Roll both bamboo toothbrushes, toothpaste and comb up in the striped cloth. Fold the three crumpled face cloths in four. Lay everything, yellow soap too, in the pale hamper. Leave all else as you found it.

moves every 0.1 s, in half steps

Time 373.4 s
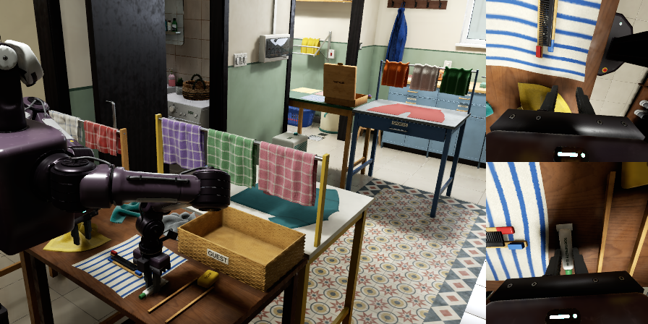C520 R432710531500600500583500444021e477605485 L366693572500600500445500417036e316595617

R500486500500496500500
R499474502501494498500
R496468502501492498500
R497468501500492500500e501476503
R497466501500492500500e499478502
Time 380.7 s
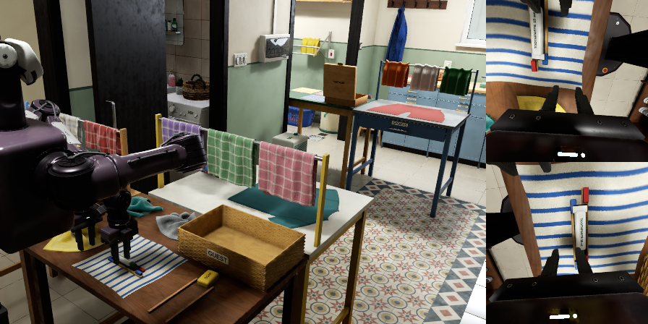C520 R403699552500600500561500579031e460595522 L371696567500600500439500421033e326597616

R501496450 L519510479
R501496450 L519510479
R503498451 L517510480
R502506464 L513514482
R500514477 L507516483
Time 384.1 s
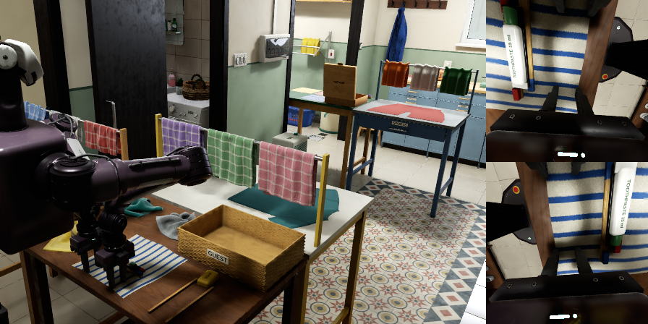C520 R403710537500600500562500579031e463602518 L377710558500600500439500421033e341607612

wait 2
R499502497 L501500498
R499504497 L501502498
R498504499
R498504499 L498500499
R498506499 L498500499
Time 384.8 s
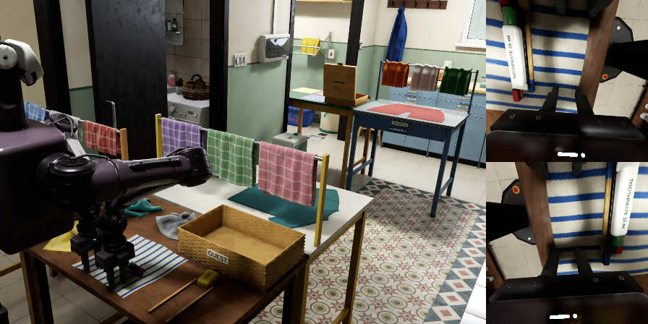C520 R403711537500600500562500579031e463603518 L377710558500600500439500421033e341608612

L498502499
hold
R500506500500500500495 L500500500500500500495
L500502500
R502504501500500500494 L502502501500500500494
L501502503
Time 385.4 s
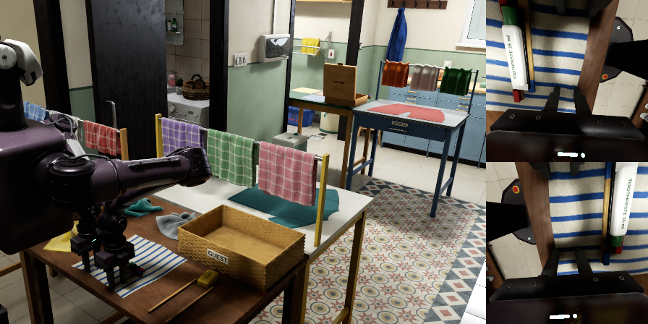C520 R403711537500600499562500579031e463603518 L377711558500600500439500421027e341608612

R502504504 L502502504500500500494
R502504504
R503504502 L501502503501500498494
R502504501500500500494 L501502503
R503504502 L501502503500500500495
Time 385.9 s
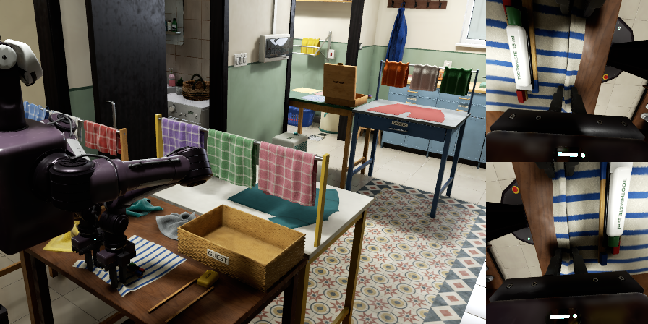C520 R404711538500600500562500579020e463603517 L378711559500600500438500421015e340608612

R502504501500500500494
R502502501 L501504503500500500497
R502502501501500498495 L502504504
R503504502 L502502504502500501497
R502504501500500500497
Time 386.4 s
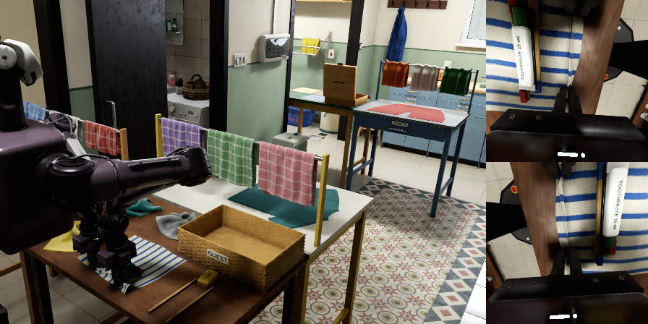C520 R404711538500600500561500579009e463603517 L378711560500600500438500421005e340607612

R502504501
R503504499500500500497 L500504500
hold
L500504500500500500504
hold
hold
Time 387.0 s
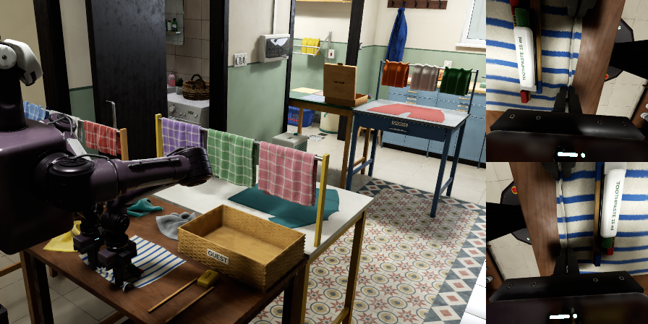C520 R405711539500600500561500579002e464603517 L379711560500600500438500421005e340607612

R501502498500500500504
hold
hold
L497504501
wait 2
R503498499 L499498502
